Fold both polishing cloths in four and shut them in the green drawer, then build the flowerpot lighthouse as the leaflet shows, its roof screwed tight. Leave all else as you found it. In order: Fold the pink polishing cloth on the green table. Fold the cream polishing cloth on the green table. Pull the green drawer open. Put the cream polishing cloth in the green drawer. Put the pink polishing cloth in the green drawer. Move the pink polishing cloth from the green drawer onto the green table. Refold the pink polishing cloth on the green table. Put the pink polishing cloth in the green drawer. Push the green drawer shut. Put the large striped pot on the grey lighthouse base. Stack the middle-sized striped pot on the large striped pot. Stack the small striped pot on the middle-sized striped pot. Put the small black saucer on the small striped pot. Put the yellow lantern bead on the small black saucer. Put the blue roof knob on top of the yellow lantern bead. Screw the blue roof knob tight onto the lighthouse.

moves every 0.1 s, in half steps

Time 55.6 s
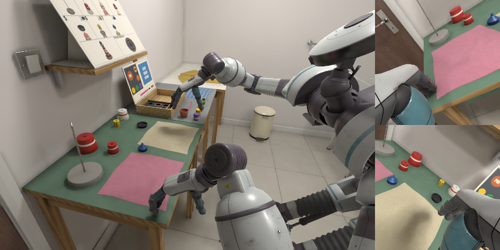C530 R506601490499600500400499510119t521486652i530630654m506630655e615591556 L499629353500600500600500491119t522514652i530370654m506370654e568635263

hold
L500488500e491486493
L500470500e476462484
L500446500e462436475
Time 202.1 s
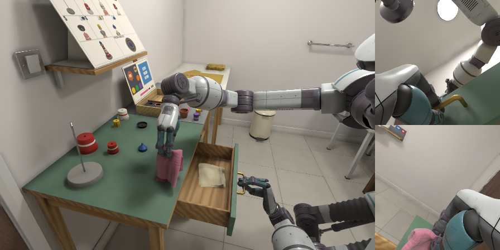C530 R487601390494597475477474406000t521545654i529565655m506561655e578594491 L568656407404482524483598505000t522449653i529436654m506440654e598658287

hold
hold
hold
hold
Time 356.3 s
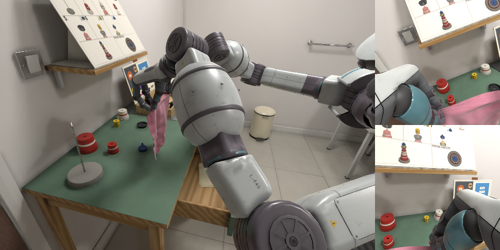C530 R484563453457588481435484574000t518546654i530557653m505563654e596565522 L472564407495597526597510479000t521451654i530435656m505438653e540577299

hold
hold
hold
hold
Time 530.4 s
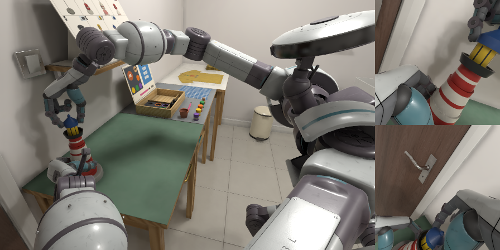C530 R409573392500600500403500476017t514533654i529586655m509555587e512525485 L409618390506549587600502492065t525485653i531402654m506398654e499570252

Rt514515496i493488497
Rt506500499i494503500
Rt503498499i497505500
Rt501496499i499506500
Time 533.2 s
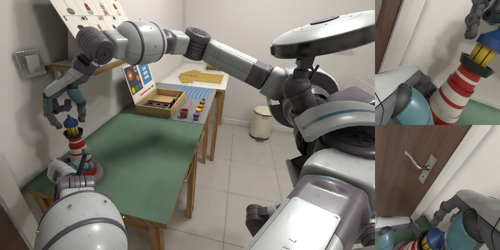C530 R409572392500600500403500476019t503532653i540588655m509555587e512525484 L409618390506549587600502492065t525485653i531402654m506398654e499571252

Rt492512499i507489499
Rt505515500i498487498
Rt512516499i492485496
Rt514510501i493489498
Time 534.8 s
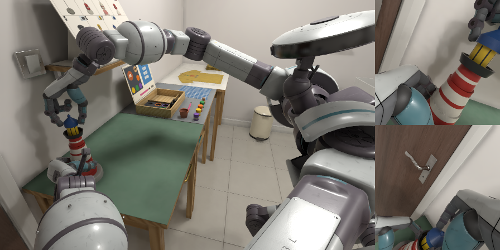C530 R409572392500600500403500476025t521529653i523592655m509555587e512525485 L409618390506549587600502492065t525485653i531402654m506398654e499571252

Rt487501500i512500500
Rt479507500i519494500
Rt479511500i520489500
Rt488512500i512489500
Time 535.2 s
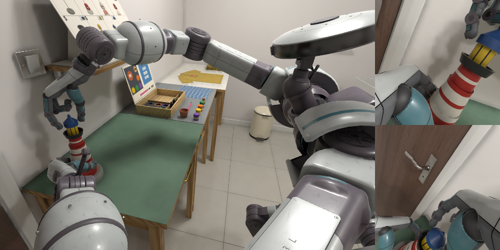C530 R409572392500600500403500476015t499535653i544585655m509555587e512525485 L409618390506549587600502492065t525485653i531402654m506398654e499571252

Rt500513500i501488499
Rt510516499i493486497
Rt512515499i491485496
Rt513509500i493490497
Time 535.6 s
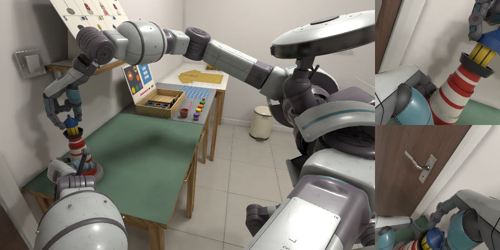C530 R409573392500600500403500476004t499542653i543579655m509555587e512525485 L409618390506549587600502492065t525485653i531402654m506398654e499571252

Rt514508500i493490497
Rt516508499i492491497
Rt516509498i490491497
Rt517509497i490491496
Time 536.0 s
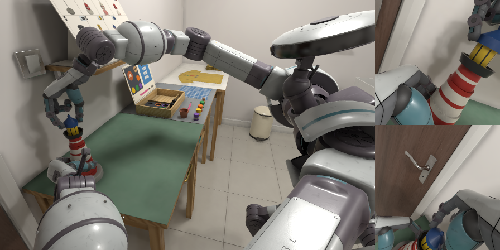C530 R409573392500600500403500476012t506537653i537584655m509555587e512525485 L409618390506549587600502492065t525485653i531402654m506398654e499571252

Rt517511496i490490496
Rt517513496i491489496
Rt515514496i492488497
Rt513515496
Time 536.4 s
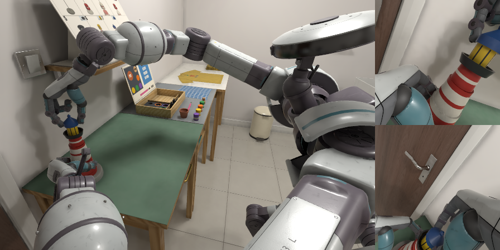C530 R409573392500600500403500476019t517532653i525587654m509555587e512525485 L409618390506549587600502492065t525485653i531402654m506398654e499570252

Rt506498499i496504500
Rt504495499i498506500
Rt501496500i501506500
Rt491499500i508502500
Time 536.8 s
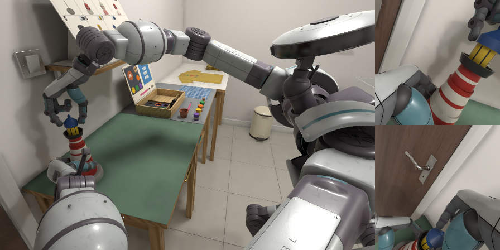C530 R409572392500600500403500476026t521528653i523593654m509555587e512525485 L409618390506549587600502492065t525485653i531402654m506398654e499570252

Rt482504500i517496500
Rt478510500i521491500
Rt484512500i516489500
Rt495513500i506489499
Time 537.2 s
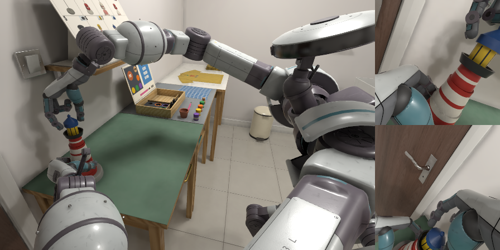C530 R409572392500600500403500476012t498537653i546583655m509555587e512525485 L409618390506549587600502492065t525485653i531402654m506398654e499571252

Rt506515500i496486498
Rt512516499i492485497
Rt514510500i493490498
Rt514509499i493491497
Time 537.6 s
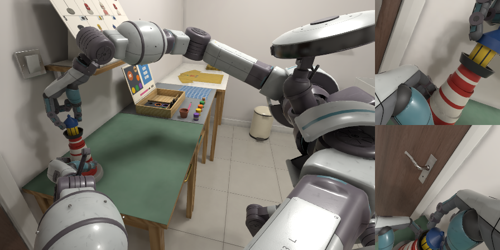C530 R409572392500600500403500476005t501542653i543579655m509555587e512525485 L409618390506549587600502492065t525485653i531402654m506398654e499571252

Rt514508499i492491497
Rt515508498i490492496
Rt517508498i490492497
Rt518509497i489491496
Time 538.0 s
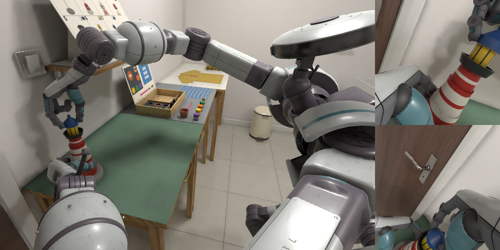C530 R409573392500600500403500476012t506537653i535583655m509555587e512525485 L409618390506549587600502492065t525485653i531402654m506398654e499570252

Rt519511497i490490497
Rt518513496i491489497
Rt516515496i494488497
Rt508499500i495503500
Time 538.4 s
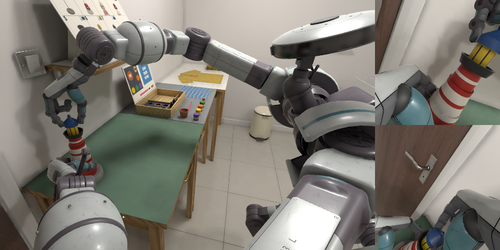C530 R409573392500600500403500476019t517532653i524587655m509555587e512525485 L409618390506549587600502492065t525485653i531402654m506398654e499570252

Rt505496500i497506500
Rt503496500i499507500
Rt496497500i505504500
Rt486502500i514499500
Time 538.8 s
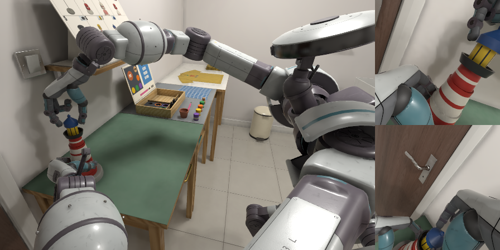C530 R409572392500600500403500476026t518528653i525593655m509555587e512525485 L409618390506549587600502492065t525485653i531402654m506398654e499570252

Rt479508500i520492500
Rt480512499i519489500
Rt490512499i510489499
Rt502514500i499487499
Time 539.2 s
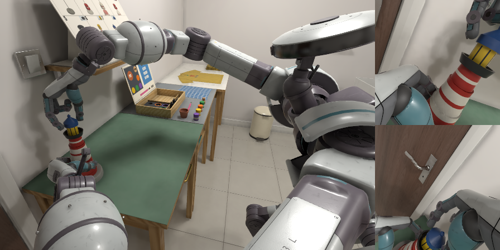C530 R409572392500600500403500476009t497539652i546582654m509555587e512525485 L409618390506549587600502492065t525485653i531402654m506398654e499571252

Rt511515500i493485497
Rt514510501i492488498
Ri493490497
Rt514508499i493491497
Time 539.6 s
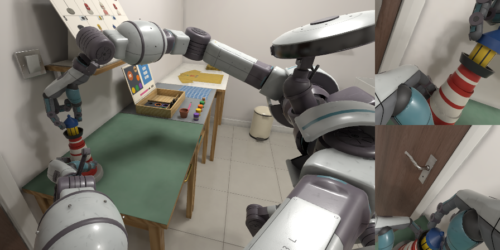C530 R409572392500600500403500476005t501541653i542579655m509555587e512525485 L409618390506549587600502492065t525485653i531402654m506398654e499571252

Rt515508498i492491496
Rt517508498i490492496
Rt518508497i489492496
Rt519509497i489491497
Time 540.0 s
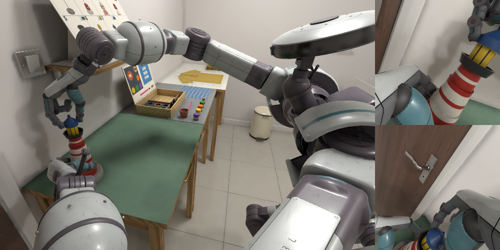C530 R409573392500600500403500476013t506536652i533584654m509555587e512525485 L409618390506549587600502492065t525485653i531402654m506398654e499570252

Rt520511497i491490497
Rt518513497i492488497
Rt512514497
Rt509509498i497493498
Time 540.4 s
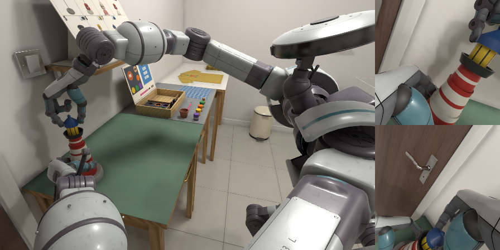C530 R409573392500600500403500475018t514532653i524587655m509555587e512525485 L409618390506549587600502492065t525485653i531402654m506398654e499570252

Rt507500500i498502500
Rt507495500i499507500
hold
L499524502
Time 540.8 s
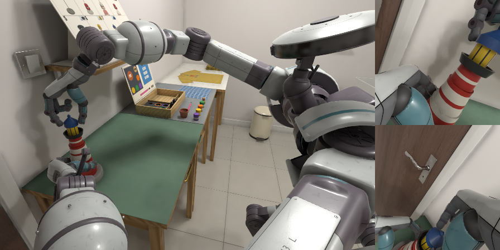C530 R409572392500600500403500476026t521528653i522593655m509555587e512525485 L409618390506549587600502492065t525485653i531402654m506398654e499570252

hold
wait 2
Rt500498500i500498500m500499504
Rt500497501i499497500m500499506
Ri499498500
